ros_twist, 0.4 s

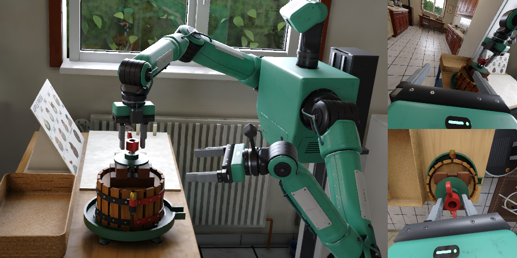R 650 156 270, 0 0 -100, -100 -8 0, 48. L 539 417 313, 88 -42 -20, -40 -91 13, 110. Base. Camera 890 1539 801, -27 -91 -32, -96 26 7

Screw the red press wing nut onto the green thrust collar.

right_twist: {linear: {x: -0.020, y: 0.000, z: 0.061}, angular: {x: 0.00, y: 0.00, z: 0.00}}
right_gripper: {position: 0.048}
left_twist: {linear: {x: -0.001, y: 0.000, z: 0.000}, angular: {x: 0.00, y: 0.00, z: 0.00}}
left_gripper: {position: 0.110}
cmd_vel: {linear: {x: 0.000, y: 0.000}, angular: {z: 0.002}}
